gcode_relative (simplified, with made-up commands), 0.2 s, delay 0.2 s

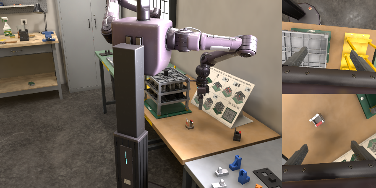R 256 -279 152, -1 0 -100, 94 34 -1, 110. L 436 169 366, -15 12 -98, 65 76 -1, 110. Base. Camera -1256 -723 906, 79 45 -41, 49 -87 -2

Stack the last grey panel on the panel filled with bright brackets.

G4 P0
